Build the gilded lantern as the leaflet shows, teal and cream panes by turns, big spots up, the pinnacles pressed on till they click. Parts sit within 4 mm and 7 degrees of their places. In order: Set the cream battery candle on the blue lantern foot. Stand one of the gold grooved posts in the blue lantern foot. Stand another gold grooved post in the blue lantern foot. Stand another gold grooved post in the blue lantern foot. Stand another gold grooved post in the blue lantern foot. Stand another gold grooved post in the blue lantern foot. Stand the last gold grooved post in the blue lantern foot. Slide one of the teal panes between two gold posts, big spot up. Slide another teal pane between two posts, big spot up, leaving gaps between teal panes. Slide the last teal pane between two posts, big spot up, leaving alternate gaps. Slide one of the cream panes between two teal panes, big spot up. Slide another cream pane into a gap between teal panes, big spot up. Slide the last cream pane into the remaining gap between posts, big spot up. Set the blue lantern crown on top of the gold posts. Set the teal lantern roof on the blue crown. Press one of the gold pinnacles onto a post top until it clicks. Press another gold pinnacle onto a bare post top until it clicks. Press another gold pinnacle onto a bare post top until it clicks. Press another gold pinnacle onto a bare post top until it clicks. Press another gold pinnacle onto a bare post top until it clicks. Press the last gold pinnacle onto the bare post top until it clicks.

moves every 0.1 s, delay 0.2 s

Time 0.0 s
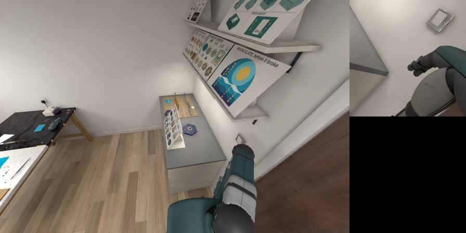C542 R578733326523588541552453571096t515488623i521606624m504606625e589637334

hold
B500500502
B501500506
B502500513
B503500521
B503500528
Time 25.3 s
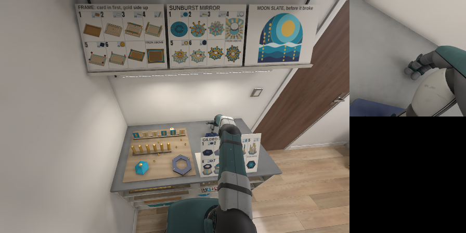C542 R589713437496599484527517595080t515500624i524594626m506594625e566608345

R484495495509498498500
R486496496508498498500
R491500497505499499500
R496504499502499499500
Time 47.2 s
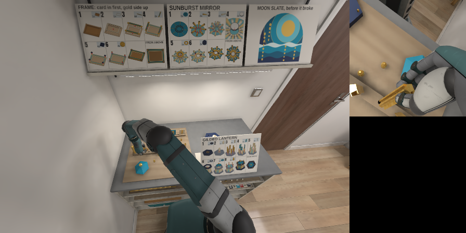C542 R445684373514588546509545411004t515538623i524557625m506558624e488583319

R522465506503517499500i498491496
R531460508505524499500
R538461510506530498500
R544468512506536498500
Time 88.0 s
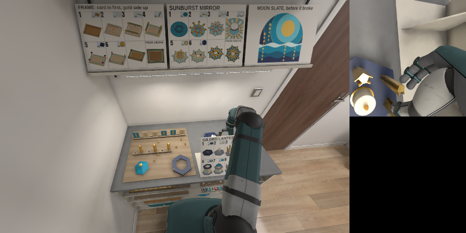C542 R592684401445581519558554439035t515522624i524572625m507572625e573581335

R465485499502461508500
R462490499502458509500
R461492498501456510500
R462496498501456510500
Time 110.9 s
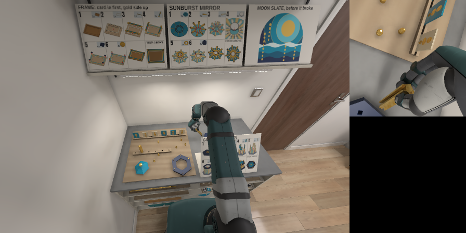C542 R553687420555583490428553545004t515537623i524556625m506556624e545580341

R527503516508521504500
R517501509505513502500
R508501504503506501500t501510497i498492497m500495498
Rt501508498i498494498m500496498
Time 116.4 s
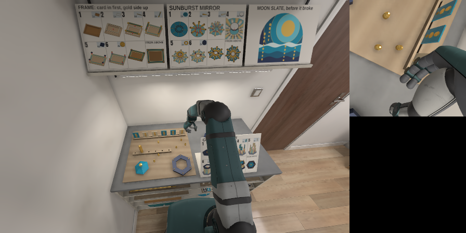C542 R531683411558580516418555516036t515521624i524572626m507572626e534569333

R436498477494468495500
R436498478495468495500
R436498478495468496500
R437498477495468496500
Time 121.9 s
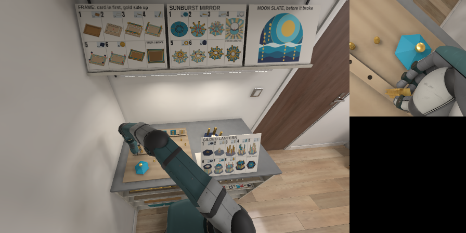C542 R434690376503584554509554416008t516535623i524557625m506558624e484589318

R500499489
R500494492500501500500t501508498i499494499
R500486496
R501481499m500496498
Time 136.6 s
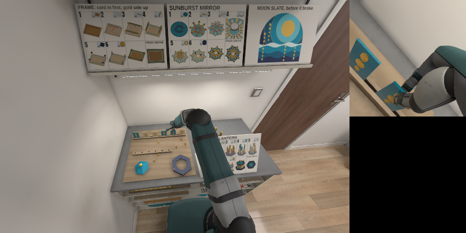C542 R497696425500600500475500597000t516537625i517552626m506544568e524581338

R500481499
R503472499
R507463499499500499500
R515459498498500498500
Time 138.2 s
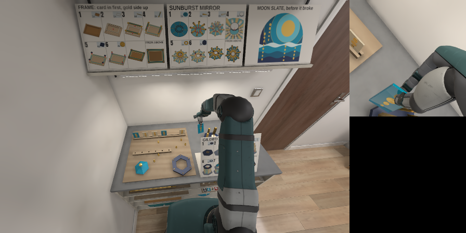C542 R558665413515596476487526596000t515537625i517552626m506544567e550558325

R555504491494503499500
R542505493495503499500
R528504495
R516502497498500500500
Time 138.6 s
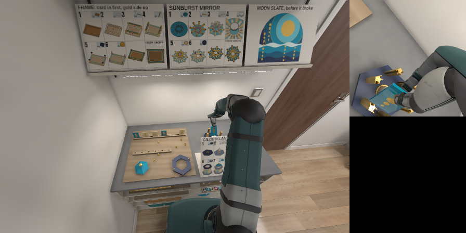C542 R580667408515593466492535593000t515537625i517552626m506544567e559562326

R507500498499500500500
hold
R501500500
hold
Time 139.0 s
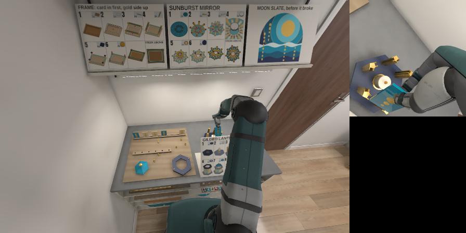C542 R584667407515592465493537593000t515537625i517552626m506544567e561562326

R501501499502502500500
R501503497506505500500
R501504497506506500500
R501504498
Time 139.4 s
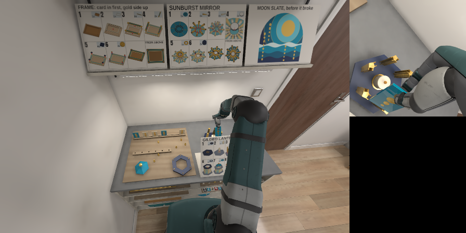C542 R585668407514594468496533594000t515537625i517552626m506544567e561561325

R500505500501501500500
R500506500
R499505499
R496503499500499500500
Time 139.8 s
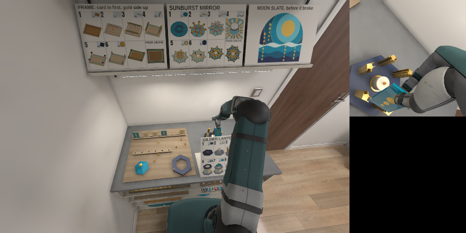C542 R585670407513595470499530595000t515537625i517552626m506544567e561561325

R497503503497500501500
R501505509490501503500
R504507509489501504500
R504507505493501502500
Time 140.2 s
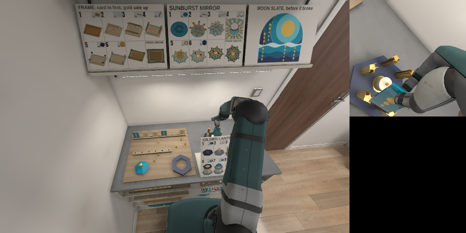C542 R584672409511592462498538592000t515537625i517552626m506544567e562565328

R503503498
R502499492
R502498488
R503498485
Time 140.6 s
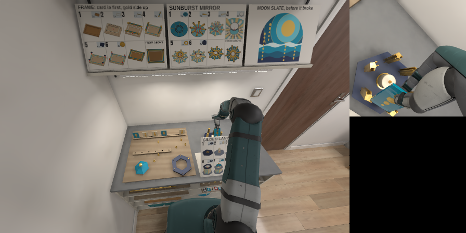C542 R585673408509591459498541591000t515537625i517552626m506544567e563568331

R503498484499500500500
R502500485
R502502487499500500500
R502503487499500500500
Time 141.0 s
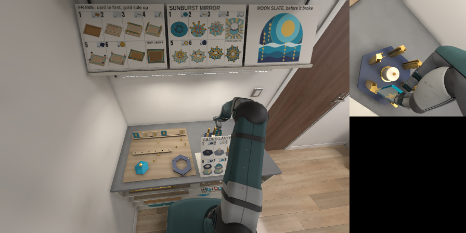C542 R586673402510590458498542591000t515536625i517552626m506544567e563564327

R502503490
R502502494
hold
hold
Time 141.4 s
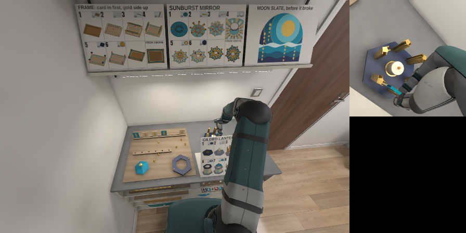C542 R587674398510590458498542591000t515535625i516552626m506544567e563562326

hold
R502507500
R502514501
R502520502
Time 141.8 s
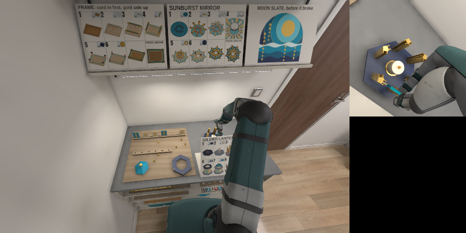C542 R587674398510590458499542591000t515535625i516552626m506544567e564563326

R502523502
R502525503
R501527504
R500525504
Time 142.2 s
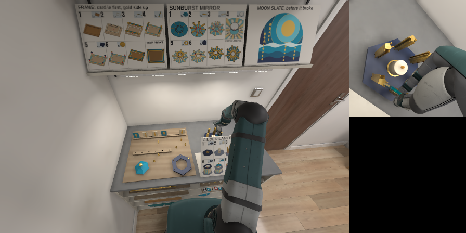C542 R587683399510590458498543590000t515535625i516552626m506544567e565568330

R500520504
R500513503
R500508502
R501504501
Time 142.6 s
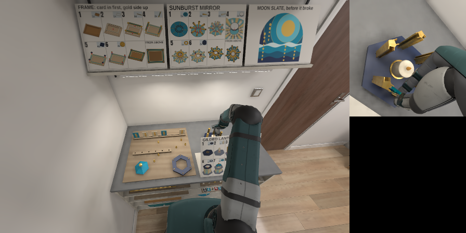C542 R587692401509590458498543590000t515535625i517552626m506544567e566574334

hold
R501500499
hold
Rt502507498
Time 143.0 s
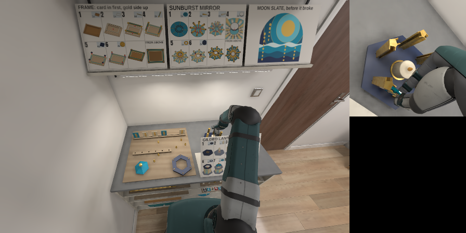C542 R587693401510590458498543590000t515535625i517552626m506544567e566575334

Rt501502499
Rt500499500i500501500
Rt500497500i499504501
Rt500496500i499507501
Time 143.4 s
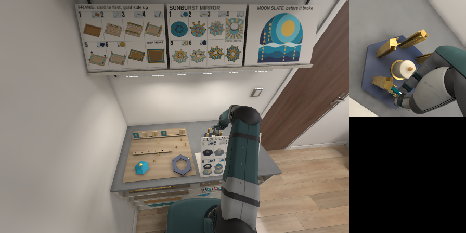C542 R587693401510590458498543590000t515533625i517551625m506544567e566575334

Rt501492499i498517500m500500503
Ri498516499m500500505
Rt500498499i499509498m500500506
Rt500503500i500502499m500500502
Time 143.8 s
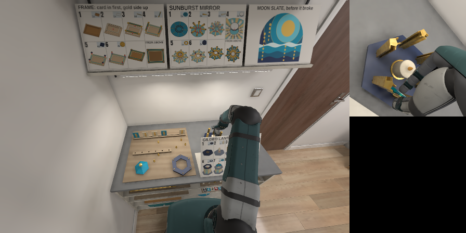C542 R587693401510590458498543590012t515527625i515562626m506544569e566575334

Ri500498500m500500502
Rt500503500m500500502
hold
hold
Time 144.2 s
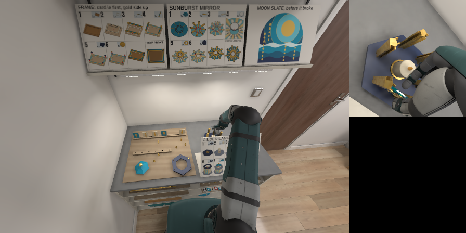C542 R587693401510590458498543590010t515529625i515564625m506543573e566575334

hold
R500496500
R499492500
R494486500501500500500
R486482501
R471481502502499500500
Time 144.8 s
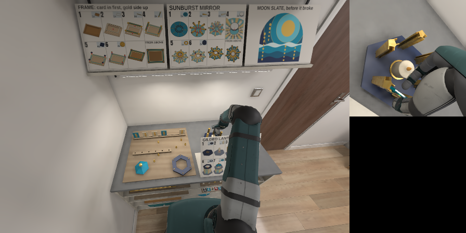C542 R587691401510590458498543590009t515530624i515564625m506544574e565572333

R457483504504498501500
R444487504505498501500
R436492505506497502500
R431496506506497502500
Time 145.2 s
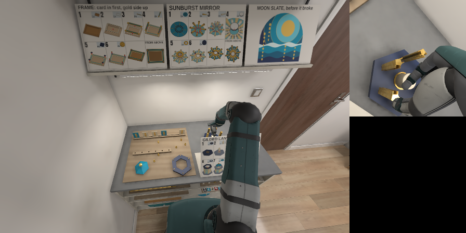C542 R573683403510592462497538592009t515530624i515564625m506544574e557565330

R430498506506497503500
R430500505506497504500
R431500505506497504500
R430500506506498505500
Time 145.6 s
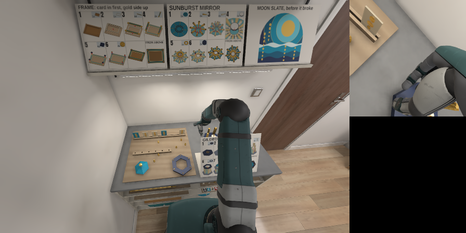C542 R545682405508595471491530595009t515530624i515564625m506544574e544562329

R430500506505498505500
R430501505505497505500
R431501505505498506500
R430501505505498507500
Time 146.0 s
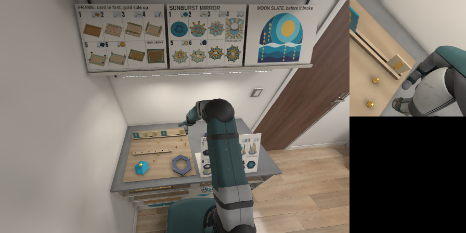C542 R517682408503598478486522597009t515530624i515564625m506544574e532564329

R430501505505498507500
R431501505504499507500
R431500505504499508500
R432501505503499508500
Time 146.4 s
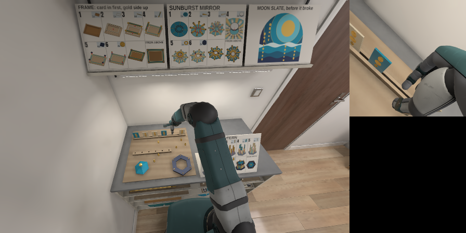C542 R488682411494599485481514597009t515530624i515564625m506544574e519568330

R431501505503499508500
R432501506503500509500
R432501506503500509500
R432501506502500509500
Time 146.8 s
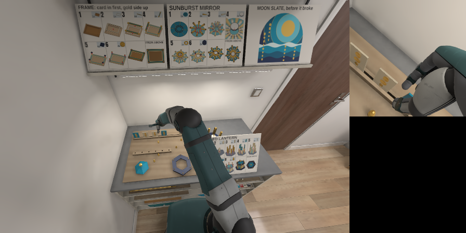C542 R459683414484598489479507597009t515530624i515564625m506544574e508577330

R433501505502501509500
R440501505501501509500
R449501504501501508500
R463501504501501506500
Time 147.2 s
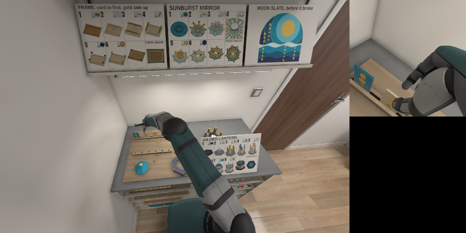C542 R430683416472596491479502598009t515530624i515564625m506544574e497591330

R477500503
R490500501501500502500
hold
hold
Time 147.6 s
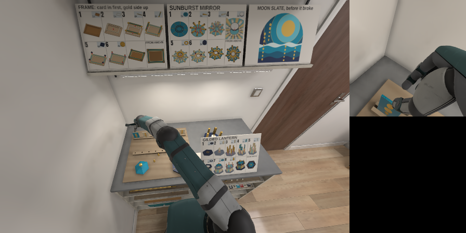C542 R416683418465593492479500598009t515530624i515564625m506544574e493599330

hold
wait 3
R501500501
hold
hold
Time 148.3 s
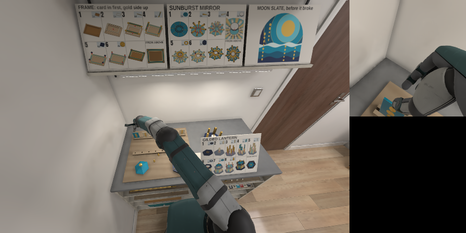C542 R416683418465593493479500598009t515530624i515564625m506544574e493599330

hold
R500503499
R500509499
R499517499
R499522500
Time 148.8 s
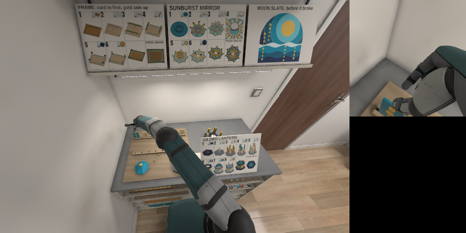C542 R416684418465593493479500598009t515530624i515564625m506544574e493600330

R500524500
R501521500t500505500i501496500
R501516500
R500510500i500496500
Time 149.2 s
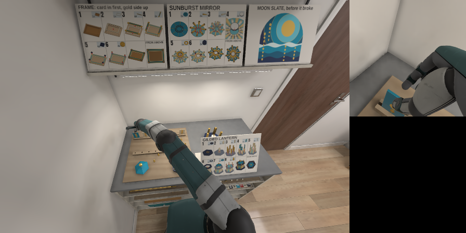C542 R416693418465593493479500598009t515530624i515564625m506544574e492607331

R500504500
Rt500504499i500496499m500500499
Rt500504500i501496500m500500501
Rt500504500
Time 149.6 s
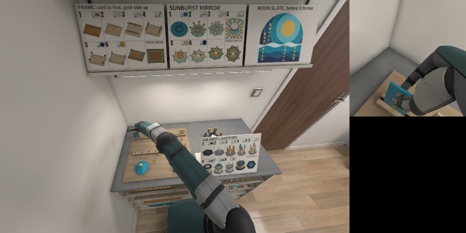C542 R416697418465593493479500598002t515535624i516560625m506544574e492609331

Rt500503501i500497501m500500501
Rt500504500i500496500
Rt499505500i500495500
Rt500503499i501496499m500500499
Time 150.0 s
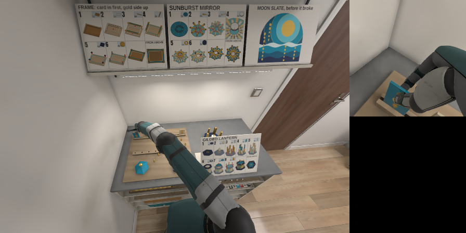C542 R416697418465593493479500598000t515538625i516556626m506544575e492609331

Rt500505498i501494498m500500497
hold
Rt500509498i501492498m500500497
Ri501493498m500500497
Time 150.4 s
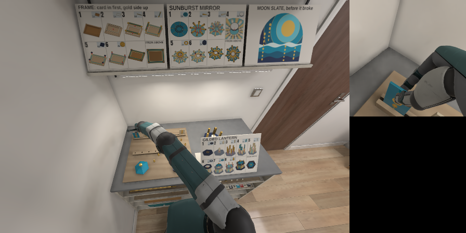C542 R416697418465593493479500598000t515539625i516555626m506544573e492609331

hold
R500500500m500500497
R500497500
R500492500i501492497m500500497
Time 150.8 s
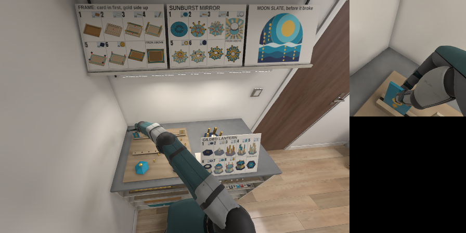C542 R416697418465593493479500598000t515540625i516555626m507544570e492609331

R501483500
R503475500
R509466500499501499500
R518461501498503499500
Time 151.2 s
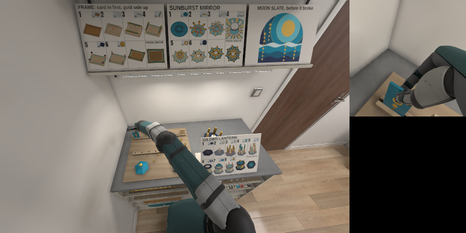C542 R416692418465593493479499598000t515540625i516555626m507544567e492604331

R530459502498504499500
R542461502498506499500
R553468503497507499500
R560477503496509499500
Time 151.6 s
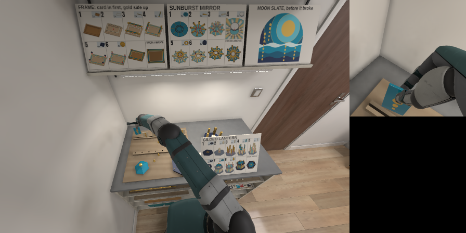C542 R426676418465594493484502599000t514540625i516555626m507544566e499586329

R565487504496510498500t502507498i501492498
R567494504496510498500
R569498504496511498500
R570499505496512499500
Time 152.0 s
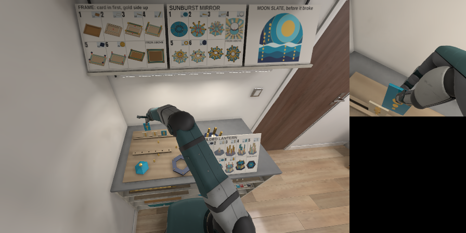C542 R451668419466594493497506600000t515540625i516555626m507544566e510571328

R571499505496512499500
R571499505496512499500
R570499505496512499500
R570499505496512499500
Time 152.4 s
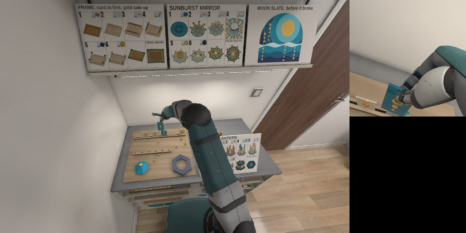C542 R483667421465594494516512598000t515540625i516555626m507544566e522564327

R570499504496513499500
R571499504496513500500
R571499504496513500500
R571499504496513500500
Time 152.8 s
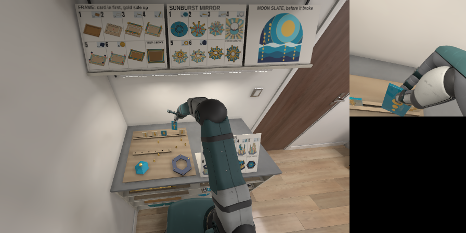C542 R508666422465593495532517593000t515540625i516555626m507544566e534561327

R571498504496513500500
R571498504496513500500
R571499504496513500500
R571499504496513501500
